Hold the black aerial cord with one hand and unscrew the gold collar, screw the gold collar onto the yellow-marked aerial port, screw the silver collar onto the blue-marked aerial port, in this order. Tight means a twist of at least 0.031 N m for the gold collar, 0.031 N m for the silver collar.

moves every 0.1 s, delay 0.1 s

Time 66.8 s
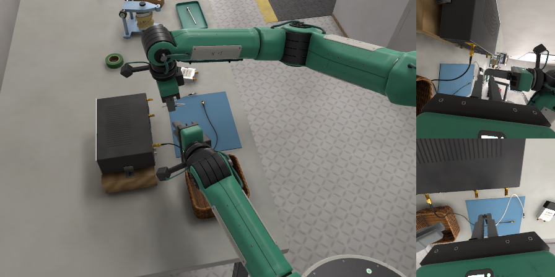C553 R479693426505600500475501597008e565658448 L484686404459533585494406534014e555677277

R492501491
R493500493
R495499496
R496499498500501501500
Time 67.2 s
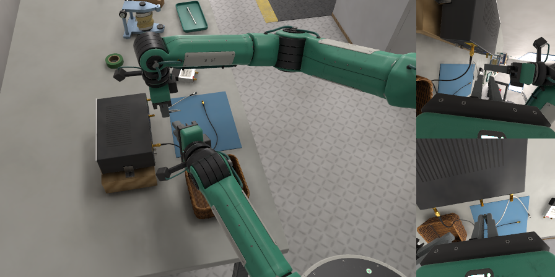C553 R475694422506600501482500598008e561659444 L484686404459533585494406534014e555677277

R497499499
R498499499500500500500
hold
hold
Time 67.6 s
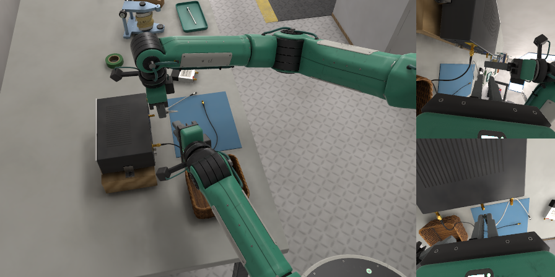C553 R473694422505600501483500599008e559658443 L484686404459533585494406534014e555677277

R502498499
hold
hold
R501499499
hold
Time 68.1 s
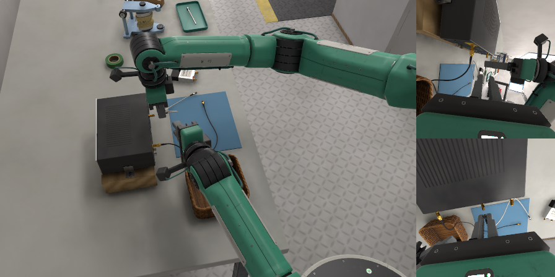C553 R473694422505600501483500599008e559658443 L484686404459533585494406534014e555677277

hold
R501499498
R499500498
R496500498
R494499498
